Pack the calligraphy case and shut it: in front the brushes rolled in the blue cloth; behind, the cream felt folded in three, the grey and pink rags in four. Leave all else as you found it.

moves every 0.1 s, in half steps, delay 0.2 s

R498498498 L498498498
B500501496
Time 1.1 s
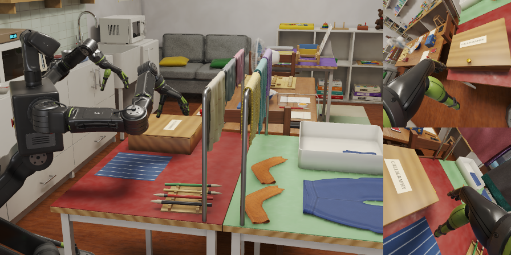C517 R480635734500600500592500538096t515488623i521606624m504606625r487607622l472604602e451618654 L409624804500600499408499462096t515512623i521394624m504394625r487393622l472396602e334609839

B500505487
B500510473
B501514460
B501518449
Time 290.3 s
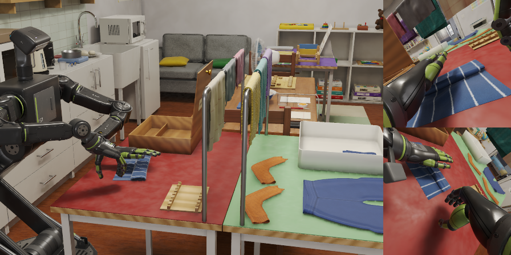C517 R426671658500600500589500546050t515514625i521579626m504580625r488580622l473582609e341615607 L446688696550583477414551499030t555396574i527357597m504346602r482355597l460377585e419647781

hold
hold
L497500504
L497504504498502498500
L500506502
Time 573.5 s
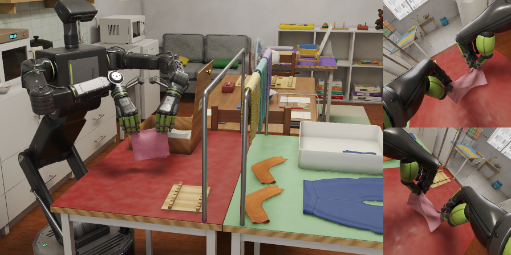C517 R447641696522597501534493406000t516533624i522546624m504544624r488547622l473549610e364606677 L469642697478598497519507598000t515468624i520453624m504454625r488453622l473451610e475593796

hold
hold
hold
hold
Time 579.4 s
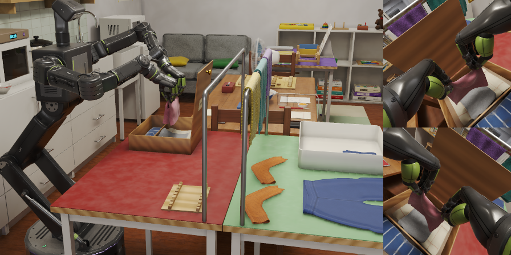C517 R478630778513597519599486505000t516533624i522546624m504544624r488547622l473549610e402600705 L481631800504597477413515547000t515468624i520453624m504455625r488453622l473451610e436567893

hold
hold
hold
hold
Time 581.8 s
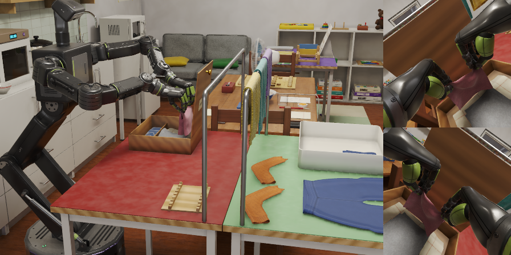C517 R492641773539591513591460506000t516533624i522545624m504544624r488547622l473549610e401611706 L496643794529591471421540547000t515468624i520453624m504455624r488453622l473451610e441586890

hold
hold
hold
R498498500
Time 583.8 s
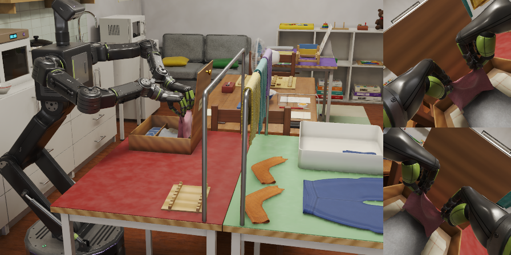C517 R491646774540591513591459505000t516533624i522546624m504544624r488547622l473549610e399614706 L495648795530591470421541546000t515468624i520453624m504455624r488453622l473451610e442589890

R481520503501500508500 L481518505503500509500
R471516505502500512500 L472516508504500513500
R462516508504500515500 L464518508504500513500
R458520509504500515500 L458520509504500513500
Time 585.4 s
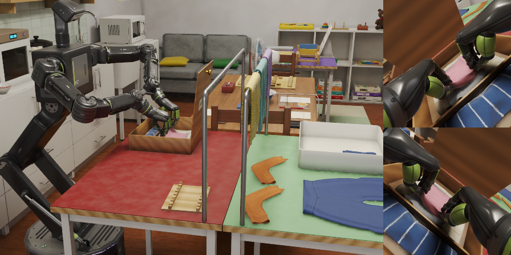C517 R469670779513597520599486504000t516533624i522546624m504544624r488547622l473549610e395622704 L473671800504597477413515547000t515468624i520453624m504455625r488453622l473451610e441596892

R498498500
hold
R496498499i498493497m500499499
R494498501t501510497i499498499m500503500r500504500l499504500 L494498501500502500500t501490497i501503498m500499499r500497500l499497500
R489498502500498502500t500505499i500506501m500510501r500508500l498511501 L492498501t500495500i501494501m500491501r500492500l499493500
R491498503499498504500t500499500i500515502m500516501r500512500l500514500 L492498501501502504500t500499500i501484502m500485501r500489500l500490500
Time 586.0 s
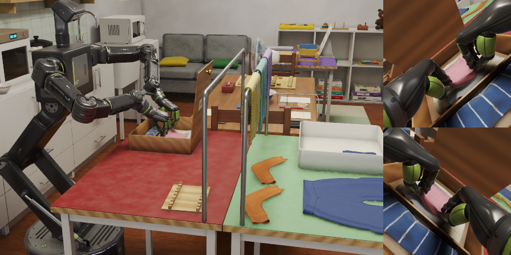C517 R469670779513597520599486504000t515534624i521546624m504546624r488549622l472551610e395623704 L473671800503597477414514548000t515467623i520452624m504453625r488452622l473450610e441596892

R494498501501500506500t500501501m500512501r500508500l500507500 L494498501503500509500t500501501i500487501m500487501r500489500l500489500
R496500501502500511500t500496501i499512499m500509501r500509500l501505499 L496498501502500511500t500504501i500490500m500491500r500491500l500493500
R496498499504500513500t500496500i500507499m500506500r500506500l500505499 L494498501504500513500t500504501m500495500r500494500l500493500
R492498501504500515500t500497500m500504500r500505500 L489498502506500515500
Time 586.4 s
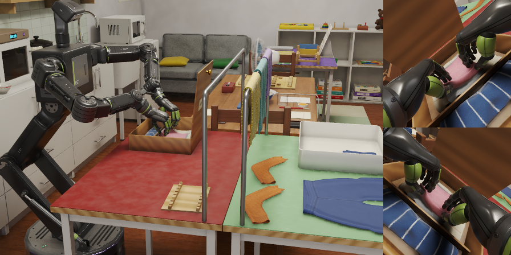C517 R467670779507598521600492504013t515533624i521561625m504561625r488561622l472562609e395621704 L471671800497598478413508548015t515468624i521438625m504438625r488439621l472438610e441594892

R488498502503500517500t500497500i500503500m500503500r500503500l500504500 L488496502503500517500t500502500i500498500m500498500r500497500l500496500
R483496503503500519500 L483496503503502519500e502470488
R481494505505500517500 L481496505505500517500r500499500e502468486
R479494505506500515500 L479494505504500515500
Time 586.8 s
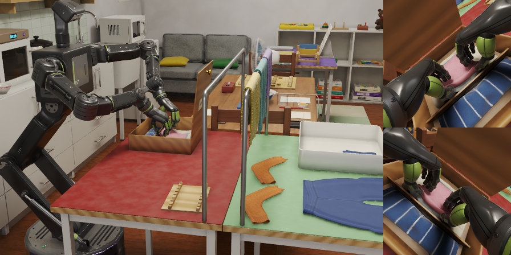C517 R465670780496597523600503504020t515530624i521564625m504564625r488565622l472567609e397619705 L469671801486597481413497549019t515470625i521436625m504436625r488435622l473434610e442589890

R479492505504500515500 L477492502504500515500
R479492505502500511500 L479492505502500511500
R479488505t500499500i500501500m500501500r500501500l500501500 L481490505501500506500t500502500i500499500m500499500r500499500l500499500
R483480503 L485480506500500500500
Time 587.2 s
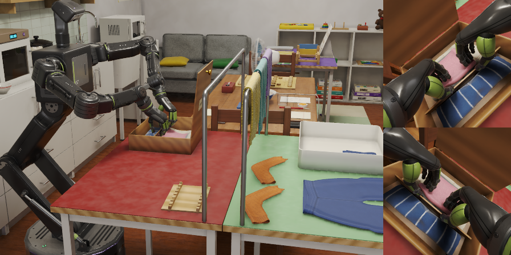C517 R460669781486596526599513504020t515529624i521565625m504564625r488565622l472567609e397618704 L464670802476596483413487548020t515470624i521435625m504436625r488435622l473433610e442585889

R490466500498500498500t500497500i500502500m500503500r500503500l500503500 L489466504501500496500t500503500i500497500m500497500r500497500l500497500
R494450497497500493500 L495450505499500492500i500498500
R501438494496500487500t500496500i500504500m500504500r500504500l500504500 L503436505498500488500t500503500i500497500m500496500r500496500l500496500e487466518
R506428491496500485500 L509426506496500485500e485462520
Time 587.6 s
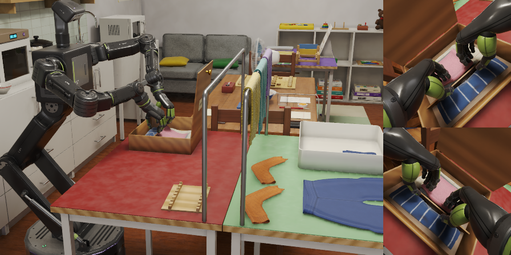C517 R458662781488596525599511504025t515527624i521566625m504567625r488567622l473569609e397615703 L463663803478596483413489548025t515473624i521433625m504433625r488433622l473431610e440582892

R508426489497500483500t500496500i500504500m500503500r500504500l500504500 L511426506496500485500t500504500i500496500m500496500r500496500l500496500e483462519
R510436489496500485500m500502500 L512436504496500487500
R507450493498500489500 L508452501498500489500
R505472497 L504472501
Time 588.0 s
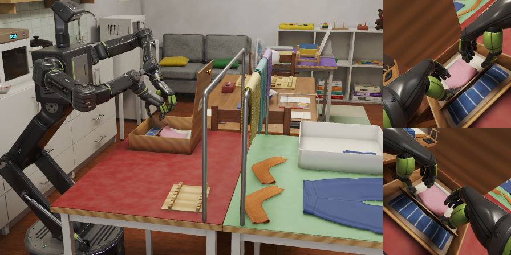C517 R460647779500597522600500504033t515523624i521571625m504571625r488572622l473574609e396609701 L466649804489597480412500548033t515477624i521429625m504429625r488428622l473426610e436574896

hold
R498498500
hold
hold
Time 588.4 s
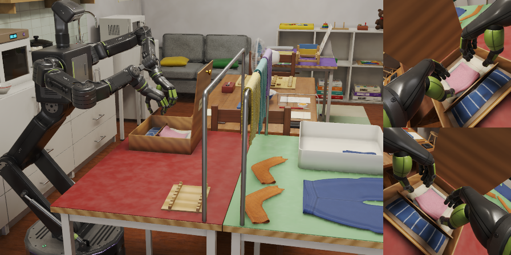C517 R461644778501597522600498504034t515522624i521571625m504571625r488572622l473574609e397607700 L467645804491598480412502548034t515477624i521429625m504428625r488428622l473426610e436573897

Lt500504501i500495501m500504498r500501500
Lt500514502i498484502m501517487r500513493l501506499
Lt500526500i496473500m501526469r502529475l505525489
Lt500529498i495473497m502523460r502530455l507535469
Lt500521497m501510469r503516459l504526456
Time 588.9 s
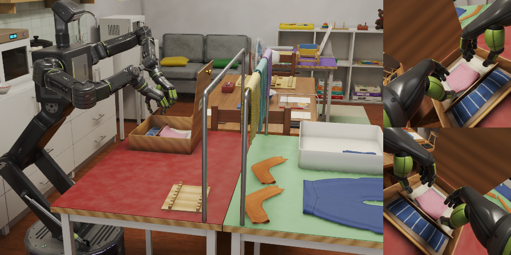C517 R461644778502597522600498504034t515522624i521571625m504571625r488572622l473574609e396607700 L466645804491598480412502548047t515491626i519412627m505446610r487444612l475436607e436573897

Li498492498m501501482r501504475
Lm500500491l500499484
Lm500500495r500500494l501500495
Ll500499496
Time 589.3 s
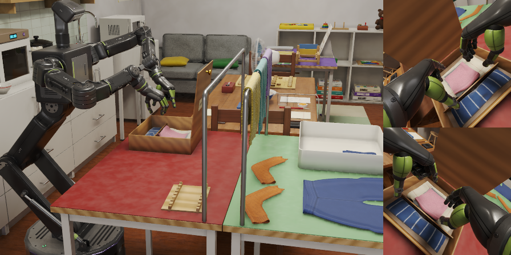C517 R461644778501597522600498504034t515522624i521571625m504571625r488572622l473574609e396607700 L466645804491598480412502548072t515512623i515394624m506456576r490461570l479461563e436573897

R498492500e500492500 L498490502r500499497e500494500
R498478500e500478500 L498476502e500480500
R498460500e502464500 L498460500e500464500
R498448500e502456500 L498450500e498456500
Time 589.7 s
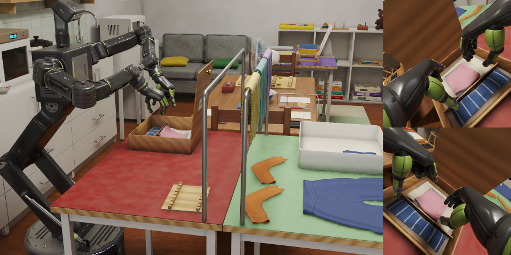C517 R461641778501597522600498504034t515522624i521571625m504571625r488572622l473574609e396605700 L466642804491598480412502548072t515512623i515394624m506456574r490460566l478461560e436571897

R498452500e502460502 L498454500e500460500
R498456500e502460502 L498456500e500460500
R498462502e502462502 L498462500e502464498
R498462502e502462502 L498462500e502462498
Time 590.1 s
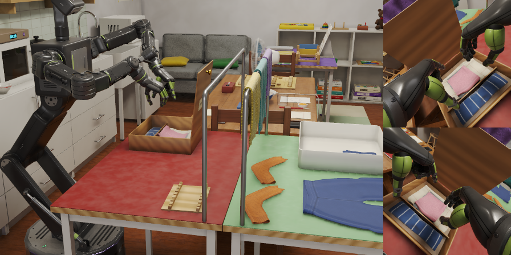C517 R461632778502597522600498504034t515522624i521571625m504571625r488572622l473574609e397596700 L467633804491598480412502548072t515512623i515394624m506456574r490460566l478461560e435561897

R498464502e500464502 L498464500e502462498
R498478500e500474500 L498476500e502472498
Le502488498
hold
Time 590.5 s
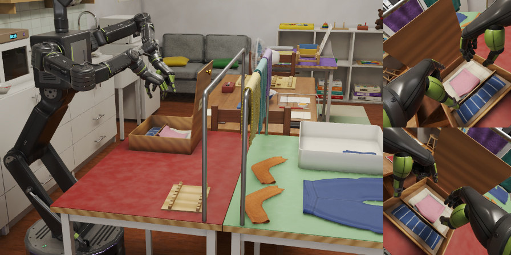C517 R461625778502597522600498504034t515522624i521571625m504571625r488572622l473574609e397588700 L467626804491598480412502548072t515512623i515394624m506456574r490460566l478461560e436554897

hold
hold
hold
R492496489t500498500i500502500m500502500r500502500l500502500 L500486500500508498500t500498501i500503501
R485494477498502498500t500496500i500504500m500504500r500503500l500503500 L502476500503514496500t500496501i499506502
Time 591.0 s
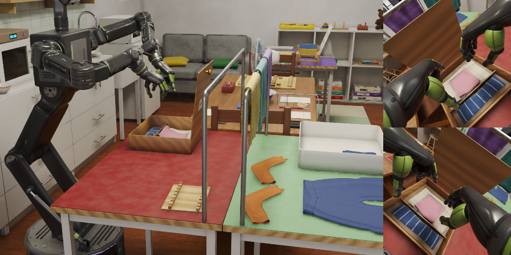C517 R461625778501597522600498504034t515522624i521571625m504571625r488572622l473574609e396588700 L467627804491598480412502548072t515512623i515394624m506456574r490460566l478461560e436554897

R479494464498504498500t500497500l500503500 L504464499503520494500t500495501
R473494455498506498500t500497500i500503500m500503500r500503500l500503500 L508456499503526494500t500495501i500507502m500500499r500500499
R470494449498506498500 L512450498503530492500t500495500i500503500m501500500r499500500
R468494446496506497500t500497500i500503500m500503500r500503500l500503500 L514448498505532493500t500497501i500501500r500500499
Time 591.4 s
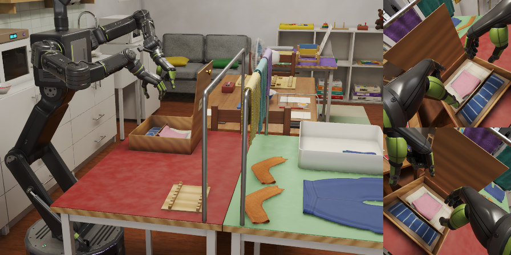C517 R458625771504598521600496501041t515519624i521575625m504575625r488575622l473577609e390587695 L468620804492598483421504561064t515507624i515401626m506456574r490460566l478461560e434550898

R466496448496506497500 L514450498505532493500t500492502i500505501m500500498r500500498l501500498e496486497
R466496448498506498500t501496500i500503500m500503500r500503500l500503500 L517450497506532491500t500493500i500503500m499500500r500500501l501500500
R466494448498508498500 L519454497506534491500r500500501
R464494450496508497500 L519458497505534493500t500496498i500505499m500500501l500500501
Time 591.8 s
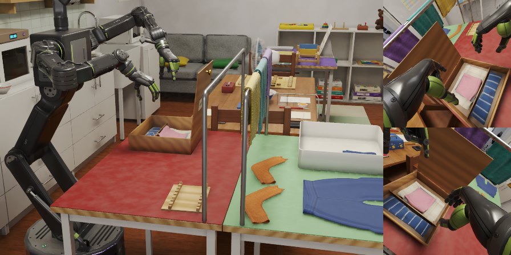C517 R451624759507598519600494496047t515516624i521578625m504578625r488578622l473581609e379586687 L473609803495599488437506578052t515499626i515406627m506456573r490460565l479461559e433547898

R463494452496506497500 L521458497503534492500t500501500i500502500
R463496453498506498500 L521460497504534490500t501494500i501509500m500500497r500500497l500500498
R463496453498506498500 L521462497504534490500t500496500i500502500m500500501r499500500l500501500
R463494453496506497500 L523464498505532493500t500493499i500506499m500500501r500500501l500500501
